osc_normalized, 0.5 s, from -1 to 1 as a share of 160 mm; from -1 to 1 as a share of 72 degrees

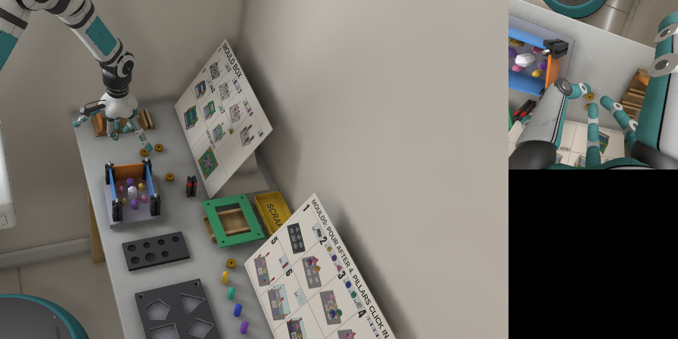R 467 278 126, 1 0 -100, 62 79 1, 24, tips 0 -20 146, 113 -36 129, 12 16 147, -12 16 146, -109 -35 133. Base. Camera 204 -952 1335, 36 60 -72, 92 -36 15

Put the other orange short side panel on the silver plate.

[-0.163, 0.682, -0.118, 0.001, 0.008, -0.564, 0.69, 0.000, 0.000, 0.000, 0.000, 0.000, 0.000, 0.000, 0.000, 0.000, 0.000, 0.000, 0.000, 0.000, 0.000, 0.000, 0.000, 0.000, 0.000]
